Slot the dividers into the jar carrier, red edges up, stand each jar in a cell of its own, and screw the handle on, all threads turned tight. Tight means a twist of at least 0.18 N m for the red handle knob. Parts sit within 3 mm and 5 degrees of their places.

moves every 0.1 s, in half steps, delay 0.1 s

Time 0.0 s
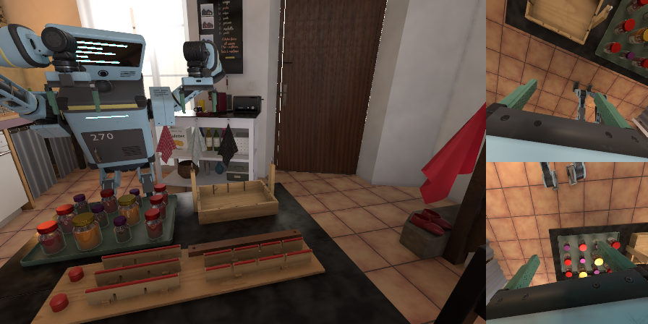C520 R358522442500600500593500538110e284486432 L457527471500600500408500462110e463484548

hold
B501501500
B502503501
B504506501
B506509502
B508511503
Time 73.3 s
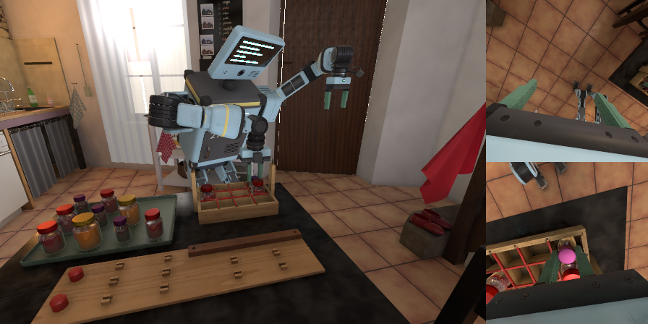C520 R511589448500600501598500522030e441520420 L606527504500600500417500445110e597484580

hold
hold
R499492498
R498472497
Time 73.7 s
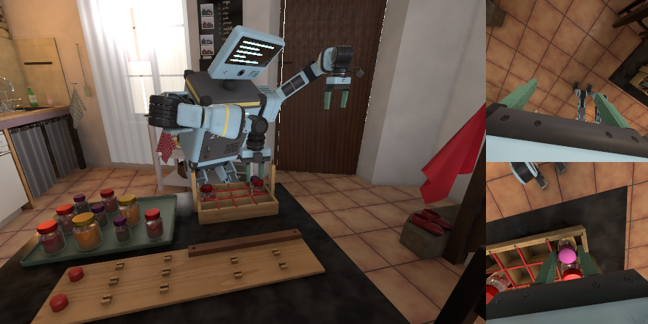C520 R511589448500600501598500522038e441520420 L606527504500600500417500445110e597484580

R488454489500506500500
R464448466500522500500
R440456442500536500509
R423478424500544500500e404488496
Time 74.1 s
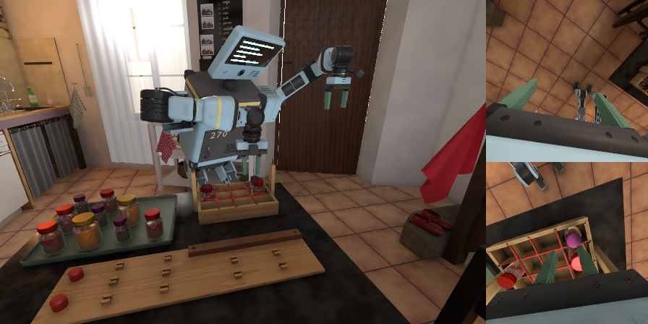C520 R506579443500600500599500511040e435516420 L606527504500600500417500445110e597484580

R413498417500550500500e395498500
R411504413498552501500e399508505
R411504413499550503500e409512509
R412506415500550500500e415512515
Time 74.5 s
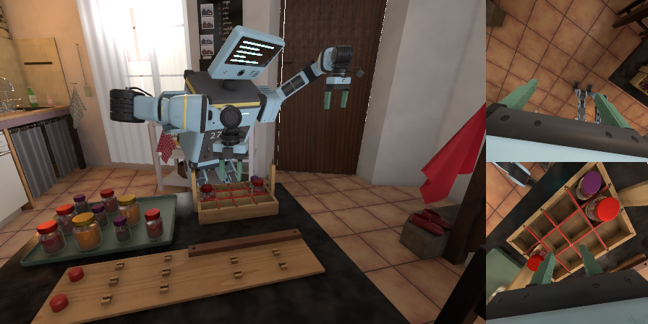C520 R487578425500600500597500474047e413515419 L606527504500600500417500445110e597484580

R409504415498552501500e418514518
R407506418498552501500e423514522
R408504423500552500500e431514523
R402504429500552500500e432514528
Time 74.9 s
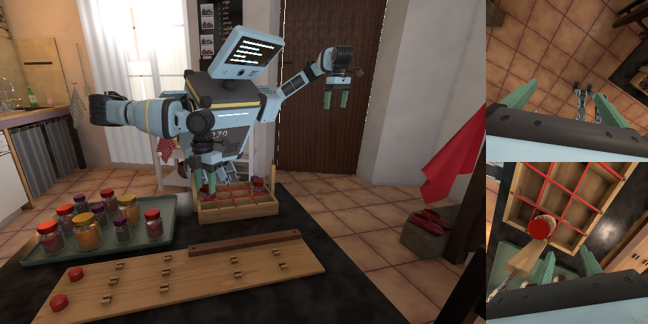C520 R468579406500600500579500439047e395518423 L606526504500600500417500445110e597484580

R395506436498550501500e436512530
R390506447498548501500
R388504451498550501500
R385506453499550503500
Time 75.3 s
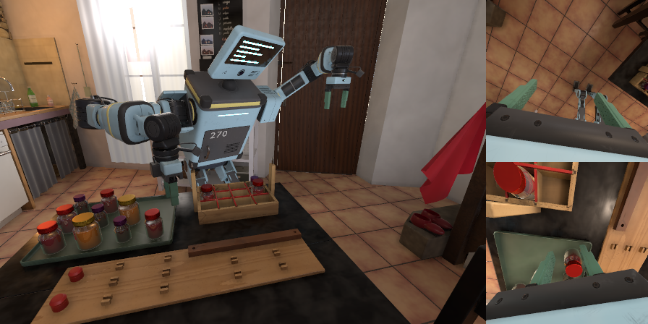C520 R444580392501600500550500413047e380522430 L606526504500600500417500445110e597484580

R387504457501550502500
R388504458500550500500
R406508463498542501500
R436518474498528501500
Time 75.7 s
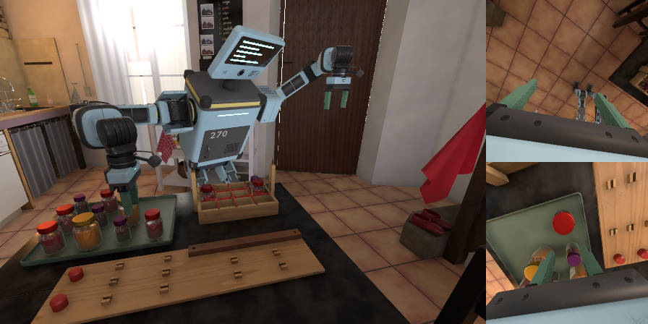C520 R420582382501600500514500401047e368526438 L606527504500600500417500445110e597484580

R469520487498514501500
R489512495
R499504498
hold
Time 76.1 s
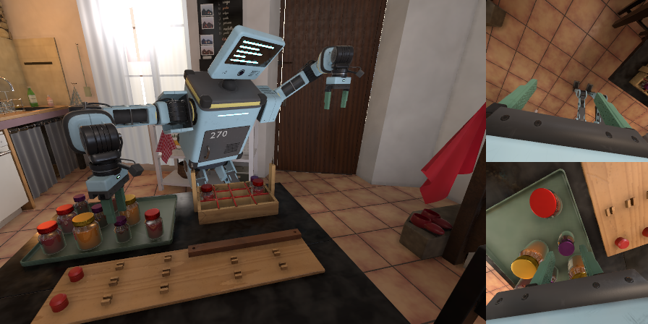C520 R414585379500600500505500400047e366527440 L606527504500600500417500445110e597484580

hold
R503510501
R506520501
R506524501
R503522501500500500460
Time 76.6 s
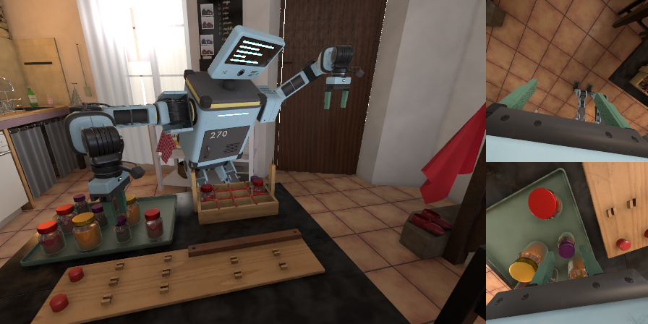C520 R415587380500600500505500400047e366527439 L606527504500600500417500445110e597484580

R500514500500500500460
R499504498500500500460
R500500500500500500469
R501498502
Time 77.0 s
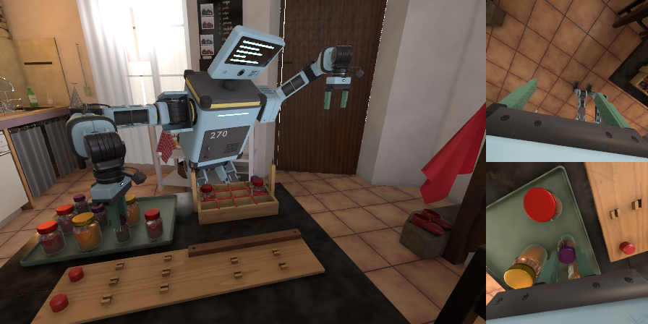C520 R415590380500600500505500400030e367528439 L606527504500600500417500445110e597484580

R505480507500498500500
R513462518500496500500
R534464552502486499500
R555474583502474499500
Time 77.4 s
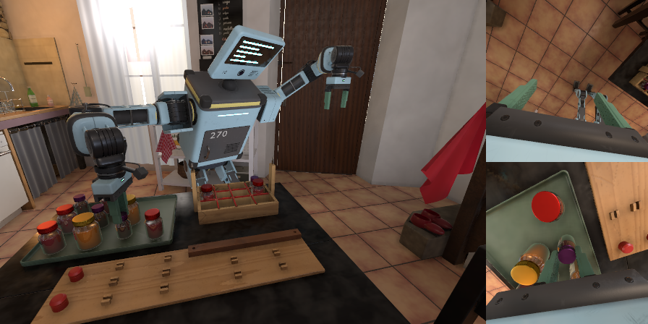C520 R416586381500600500506500400030e366528440 L606527503500600501417500445110e597484580

R565480601500470500500e487494514 Le500500500
R566482603500470500500
R567482604502470499500
R568484606503470501500
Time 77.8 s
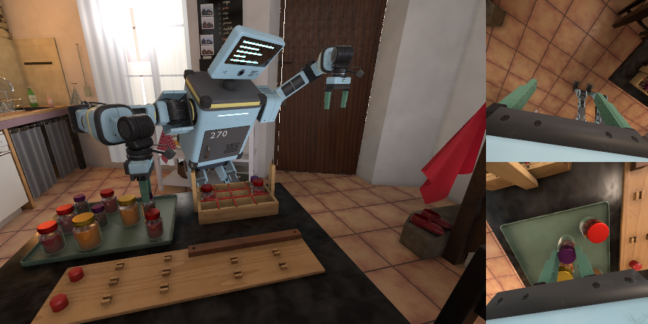C520 R429581402500600499527499404030e363527442 L606527504500600500417500445110e597484580

R570482605503470501500
R569482603502470499500
R567482604502470499500e543474468
R574482600502470499500e560462456
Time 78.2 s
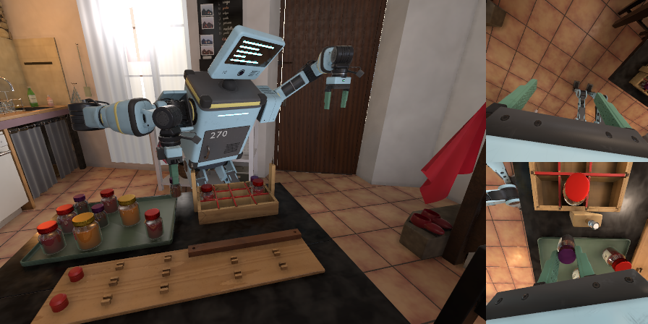C520 R443577425500600499548500412030e367525439 L606527504500600501417500445110e597484580

R591482575502468499500e589454443
R608482544502468499500
R621482523502470499500
R627484514502470499500
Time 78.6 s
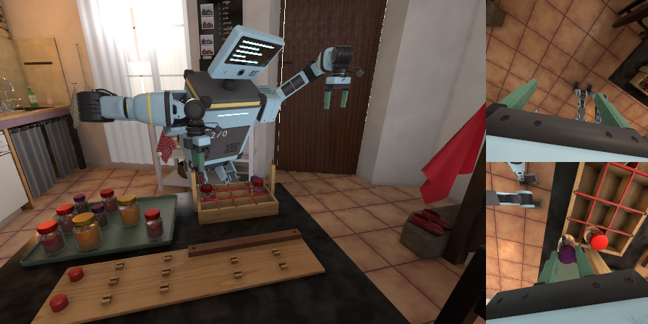C520 R461574441500600500567500426030e386516427 L606526504500600501417500445110e597484580

R624484511500470500500e635470470
R616486510499472498500e625476484
R585498507499480498500e588488493
R551514504501488497500
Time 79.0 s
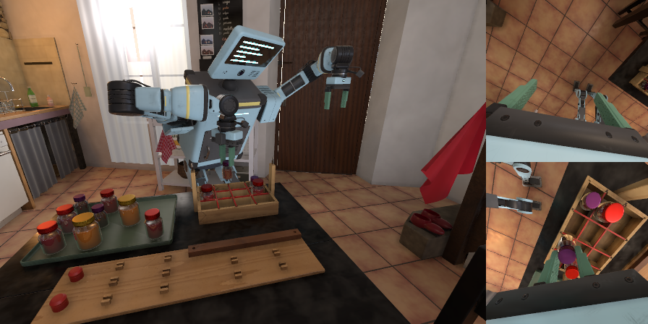C520 R487570444499600500582501442030e415510420 L606527504500600501417500445110e597484580

R523512501
hold
R502500499500500500500
hold
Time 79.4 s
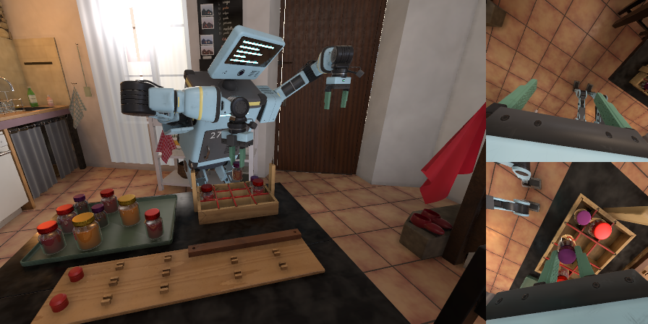C520 R494572445500600500585500447030e422510420 L606527503500600501417500445110e597484580

R500502500
R500514500
R499530498
R499548498
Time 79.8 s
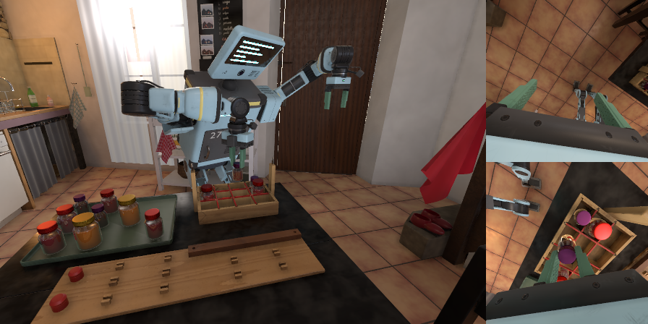C520 R494574445500600500585500447030e422511420 L606527504500600500417500445110e597484580

R497556499
R498552501
R498540501e506514498
R500530500
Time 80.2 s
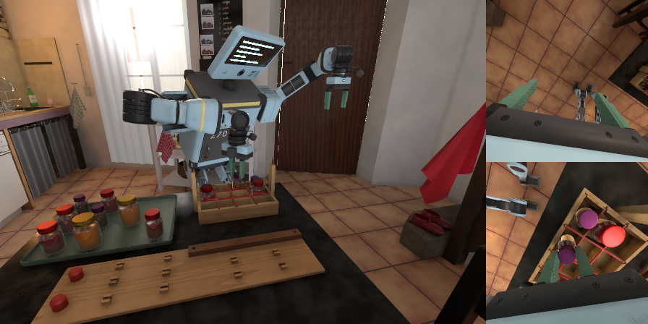C520 R494585445500600500585500447030e423517418 L606527503500600500417500445110e597484580

R500520500
R500510500
hold
hold
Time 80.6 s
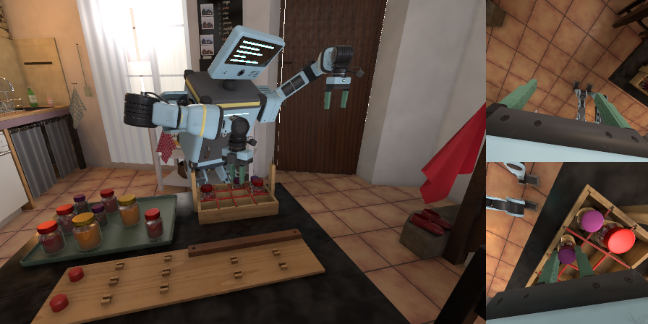C520 R494589445500600500585500447030e423518418 L606526504500600500417500445110e597484580

R500500500
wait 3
R500500500500500500510
R500500500500500500508
hold
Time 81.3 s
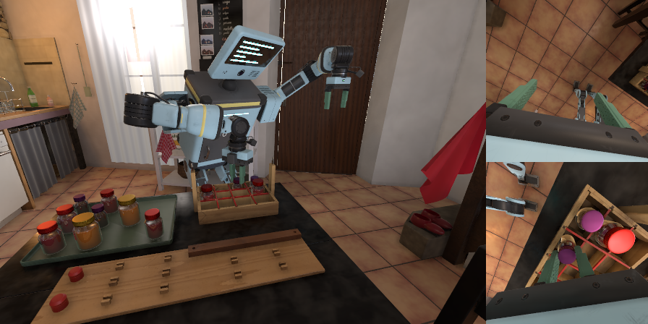C520 R494589445500600500585500447035e423518418 L606527504500600500417500445110e597484580

hold
hold
R500484500
R494462499
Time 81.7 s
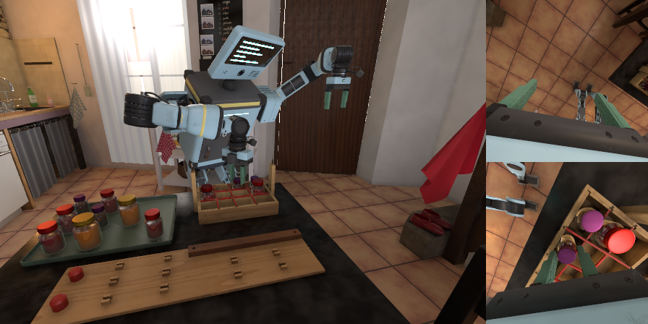C520 R494589445500600500585500447038e423518418 L606527504500600500417500445110e597484580

R462458497500508500500
R418468494500520500509
R389480491500526500500e382492519
R379490491501528502500
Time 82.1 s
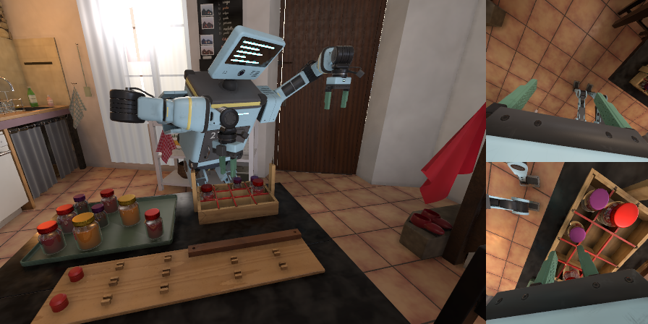C520 R482581444501600500579500439045e413516419 L606527504500600500417500445110e597484580

R377496491501528502500
R377498488501528502500
R382498474499528503500
R386498455499530503500
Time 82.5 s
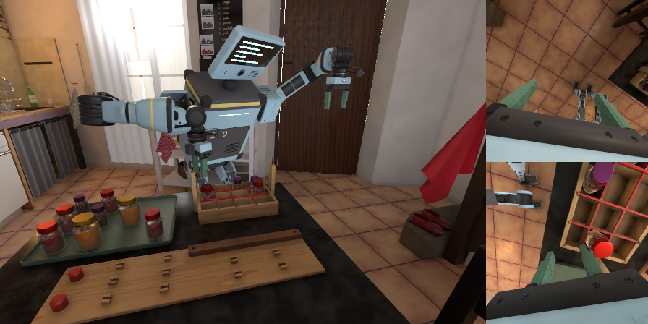C520 R456580441500600500564500423047e383519428 L606527504500600500417500445110e597484580

R391498441501530502500
R396498434501528502500
R395498429498528501500
R395500429498528501500
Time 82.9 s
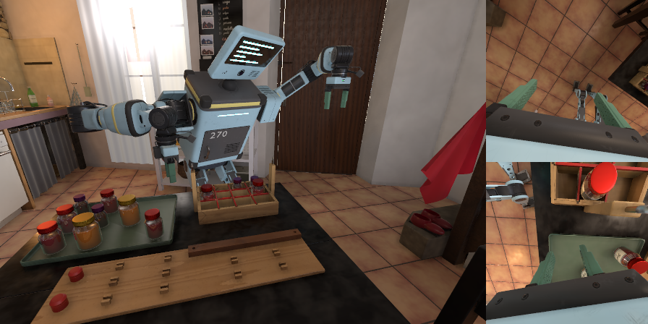C520 R433579428500600500546500411047e360528445 L606527504500600500417500445110e597484580

R395500429501528502500
R395498429501528502500e475522544
R396498431499528503500e482520534
R396498431499530503500e489514522
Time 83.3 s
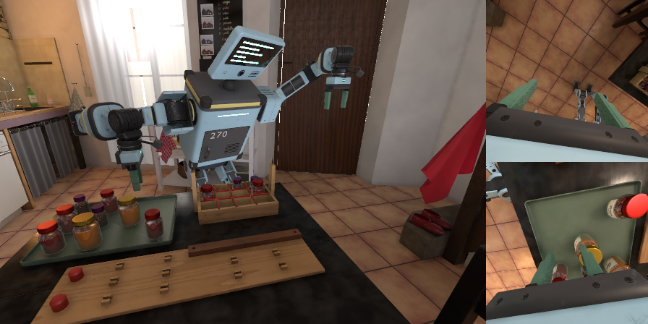C520 R411579412501600501526501403047e351533458 L606527504500600500417500445110e597484580

R400502433498530501500e493508515
R406508438498528501500e496502508
R436520457499518503500e499502503
R468536478
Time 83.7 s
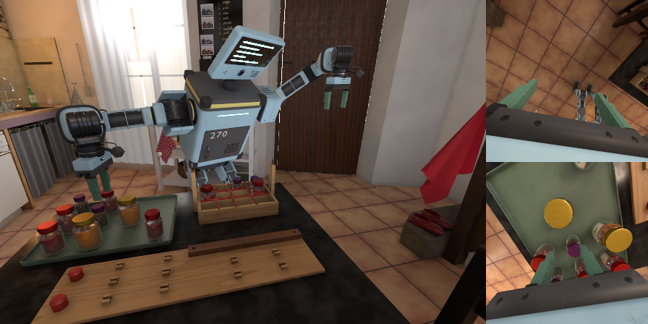C520 R391580399501600501505501400047e349535462 L606527504500600500417500445110e597484580

R489530491
R495512496498500501500
hold
hold
